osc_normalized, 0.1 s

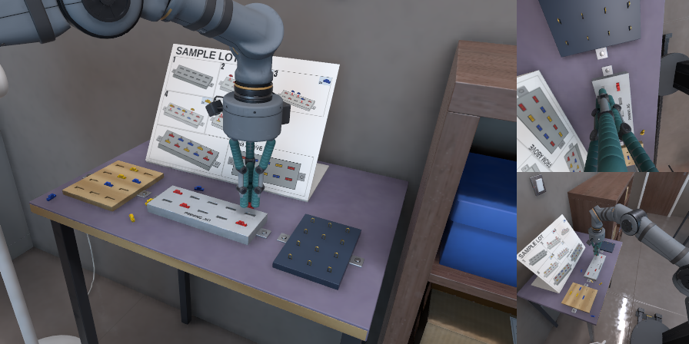R 654 -305 53, 0 0 -100, -86 -51 0, 8. Base. Camera 88 -580 441, 81 37 -46, 43 -90 4

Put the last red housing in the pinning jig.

[0.003, -0.001, -0.012, 0.000, 0.000, 0.000, 0.91, 0.000, 0.000, 0.000]
